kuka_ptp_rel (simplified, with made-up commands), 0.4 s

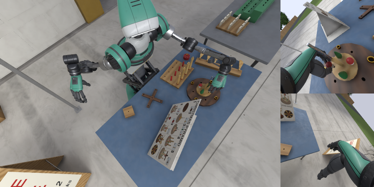R joints -52 30 130 137 -86 110 -155, 111 -508 1075, 0 0 -100, 67 -74 0, 96, tips 15 -12 123, 21 106 124, 4 106 125, -13 107 122, -28 104 102. L joints 70 23 -31 63 72 -88 -53, 644 150 863, 0 -1 -100, -29 96 -1, 19, tips 15 -29 124, 24 -63 125, 7 -63 125, -11 -43 56, -22 -41 51. Torso joints 179. Base. Camera 685 -471 1744, -41 24 -88, 70 70 -13

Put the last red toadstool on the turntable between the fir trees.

R: PTP_REL {A1 -0.01, A2 0.01, A3 -0.07, A4 -0.03, A5 -0.05, A6 -0.03, A7 -0.01}
L: PTP_REL {A1 -0.32, A2 -0.26, A3 -0.16, A4 -0.17, A5 -0.21, A6 0.47, A7 -0.14}
L: GRIP(4.1)
